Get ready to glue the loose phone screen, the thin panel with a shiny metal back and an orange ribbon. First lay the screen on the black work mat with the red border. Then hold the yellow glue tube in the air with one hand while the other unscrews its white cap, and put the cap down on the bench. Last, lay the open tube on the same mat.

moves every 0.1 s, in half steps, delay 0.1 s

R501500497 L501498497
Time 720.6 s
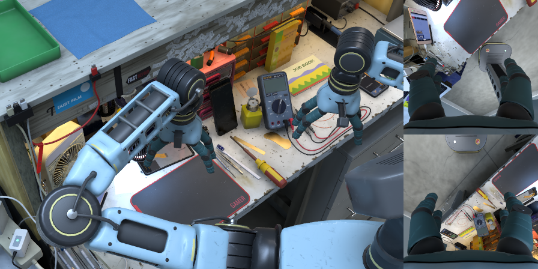C550 R577708431500600500400500510112t519434631i519566631m481566631r481434631e646667400 L499716416501600500600499490112t519566631i519434631m481434631r481566631e458676353

R501502497 L501502497
R503512497e498514501 L501512497e501514502
R503528497e500530500 L501528497e501530502
R504544499e500546500 L503544497e501546502
R502558499e501556502 L501556497e498554501
R501562497e501558504 L501562497e498556501
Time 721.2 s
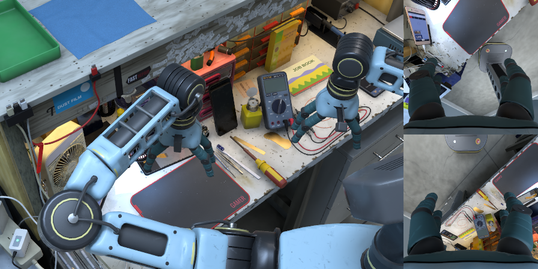C550 R578713431500600500400500510112t519434631i519566631m481566631r481434631e646671400 L499721416501600500600499490112t519566631i519434631m481434631r481566631e458680353

R501556497e501554502 L501556497e498552501
R501550497e498550501 L503550497e501550502
R501548497e497550499 L503548497e501550502
R501550497e498552501 L503550497e501552502
R501548497e498552501 L501548497e501552502
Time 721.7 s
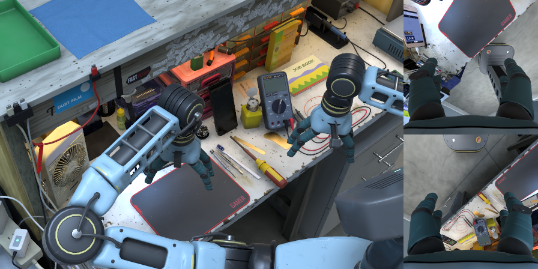C550 R578725431500600500400500510112t519434631i519566631m481566631r481434631e647683400 L499733416501600500600499490112t519566631i519434631m481434631r481566631e458691353

R503548497e498552501 L501548497e501552502
R503550497e500552500 L501550497e501552502
R503550497e500552500 L501550497e501552502
R501548497e498552501 L501548497e501550502
R501542497e496548500 L502540499e501548502
